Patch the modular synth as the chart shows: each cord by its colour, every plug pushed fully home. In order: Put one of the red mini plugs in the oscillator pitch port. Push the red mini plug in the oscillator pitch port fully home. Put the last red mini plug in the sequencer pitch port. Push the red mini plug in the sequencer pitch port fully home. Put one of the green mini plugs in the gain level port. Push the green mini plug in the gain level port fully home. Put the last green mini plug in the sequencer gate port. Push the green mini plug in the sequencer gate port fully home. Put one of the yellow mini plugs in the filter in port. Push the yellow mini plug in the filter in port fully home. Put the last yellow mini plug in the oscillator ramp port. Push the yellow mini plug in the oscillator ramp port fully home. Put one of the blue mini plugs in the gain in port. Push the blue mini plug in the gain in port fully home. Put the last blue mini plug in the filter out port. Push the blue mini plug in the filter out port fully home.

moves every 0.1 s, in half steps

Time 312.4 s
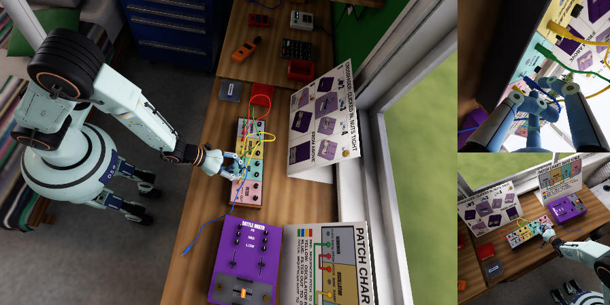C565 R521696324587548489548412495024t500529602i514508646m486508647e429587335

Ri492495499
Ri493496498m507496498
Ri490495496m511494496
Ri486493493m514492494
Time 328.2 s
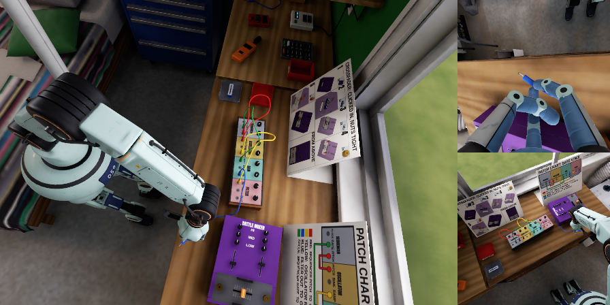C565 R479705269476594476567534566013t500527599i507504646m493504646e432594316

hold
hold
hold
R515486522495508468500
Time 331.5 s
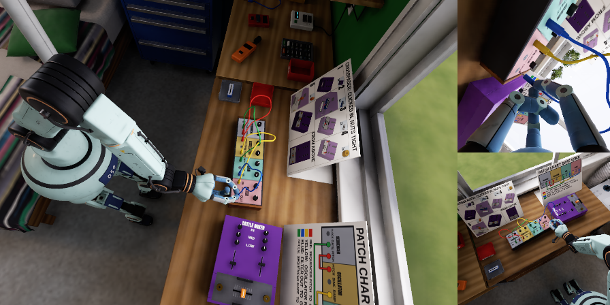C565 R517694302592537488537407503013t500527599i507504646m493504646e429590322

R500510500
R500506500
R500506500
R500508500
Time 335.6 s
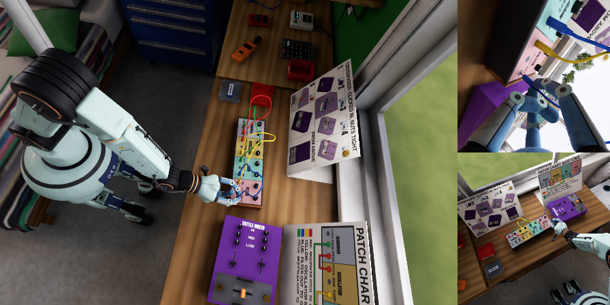C565 R519695301587548489548412494015t500528601i509503647m491503648e427588323

hold
R499506502
R497510505
R498512506
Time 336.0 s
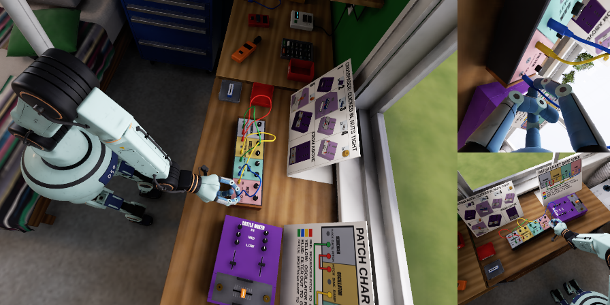C565 R519696301587548489548412494015t500528601i509503647m491503648e428588324

R499514502
R500516500
R500518500
R500520500t500500499i494499497m505498495
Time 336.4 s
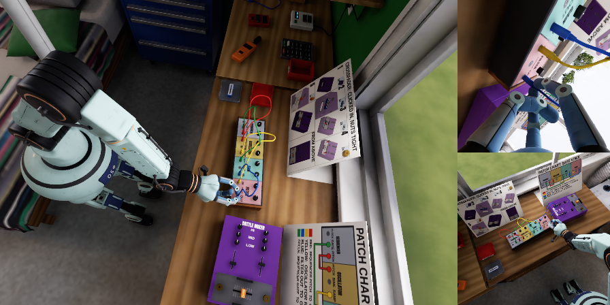C565 R519697302587548489548412494015t500528601i509503647m492504648e429589323

R500518500i491499495m506498495
Ri488497493m508497494
Rt500500501i485493491m513491491
Ri483489489m517487488
Rt500501502i485488490m515486490
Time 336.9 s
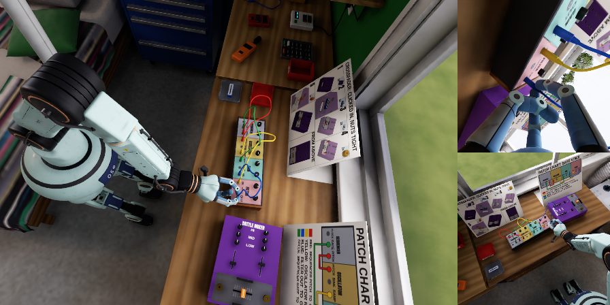C565 R519698302587548489547412494018t500528601i508507646m490507647e430590323

hold
R498512499i508506500m495504500
Ri508507499m492508500
Rt500500499i508508499m492507499
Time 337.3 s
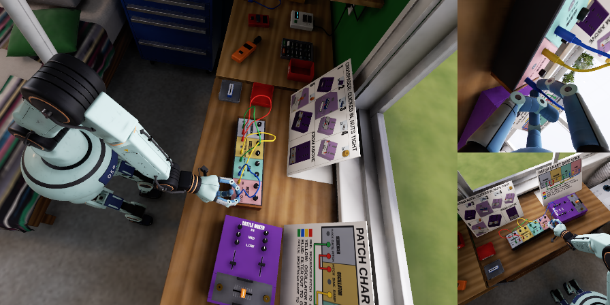C565 R518700302587549489548413494024t500529603i512509646m487510646e430590323

Rt500499498i506505500m493505500
Ri501499501m499499500
Ri499496502m502496501
Rt500500501i498496501m504496501
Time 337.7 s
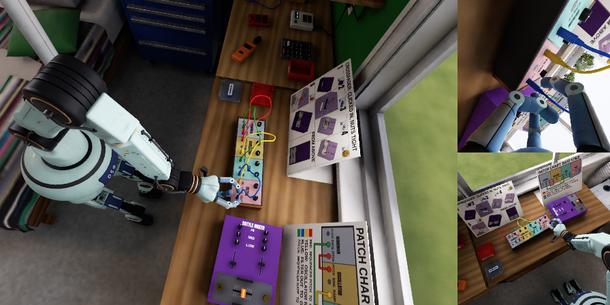C565 R518700302587549489548413494030t500528601i517511646m482512646e430590323

Ri498497500m503497500
hold
hold
R483498503
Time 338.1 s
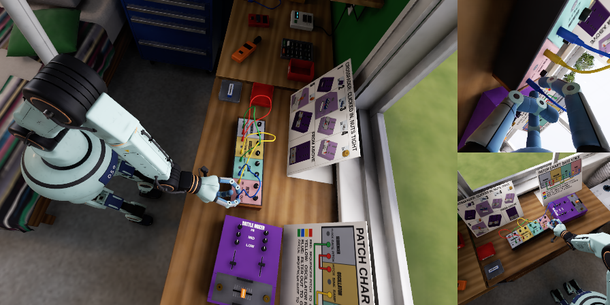C565 R518700302587549489548413494026t500528602i515509647m485509647e430590323

R465494506
R455490506
R453486505
R453476505
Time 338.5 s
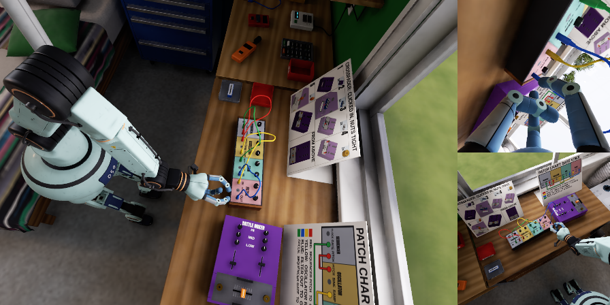C565 R508697303587549489548413494026t500528602i515509646m485509647e426586323

R455466506
R458456506
R466454504
R482470502
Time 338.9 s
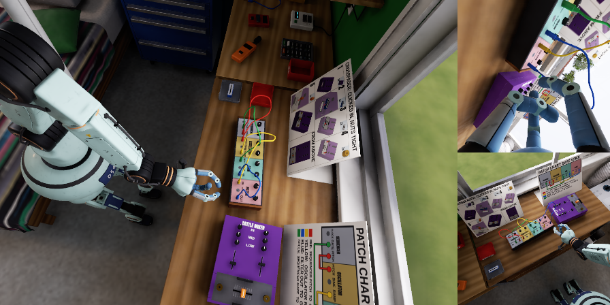C565 R500687304587549489548413494026t500528602i515509646m485509647e415578327

hold
hold
hold
R494478501t500489515i491494488m510494488
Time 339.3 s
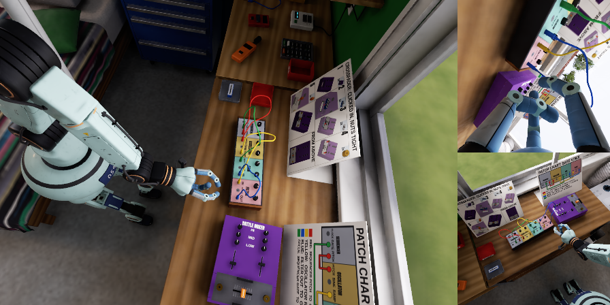C565 R500687304587549489548413494025t500528603i515508646m485509646e414577327

R489454502t500464528i502501488m498501488
R487446501t500447527i515509491m485509491
R488448500t500454519i527516506m473515506
R488448500t500460517i531518511m469518511
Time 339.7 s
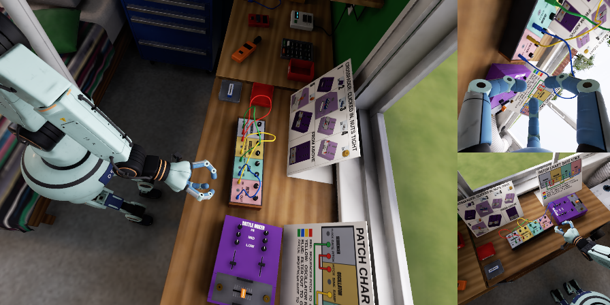C565 R497675304587549489548413494046t500474635i529517640m471517640e403571331

R490452501t500459513i533519509m467519509
R494470501t500458509i533519504m467519504
R497490501t500464503i527516501m473516501
Rt500478500
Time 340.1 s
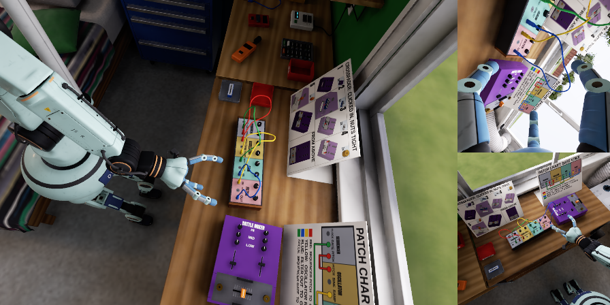C565 R496670305587549489548413493139t500424648i568539647m432539647e396569334

hold
Rt500497499
hold
hold
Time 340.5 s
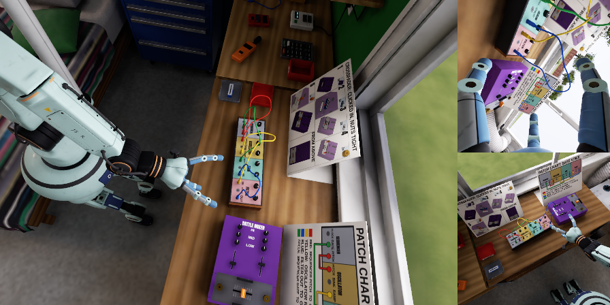C565 R496670305587549489548413493142t500418647i571541647m429541647e396569334

hold
hold
hold
hold
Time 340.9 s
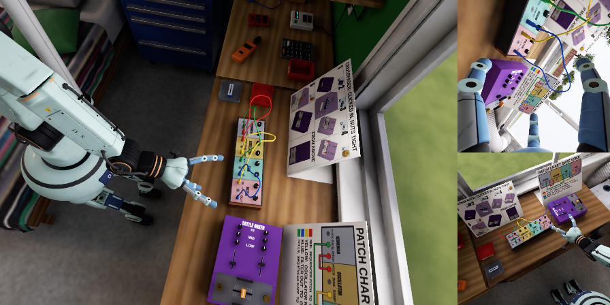C565 R496670305587549489548413493142t500418646i571541647m429541647e396569334

hold
hold
hold
hold
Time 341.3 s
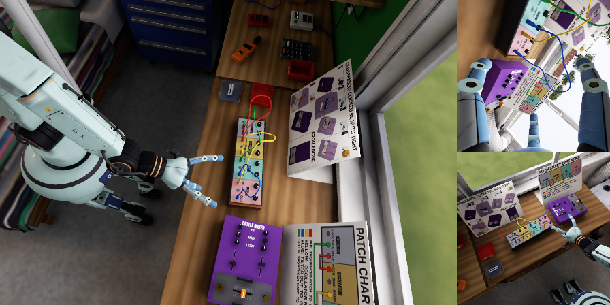C565 R496670305587549489548413493142t500418646i571541647m429541647e396569334

done
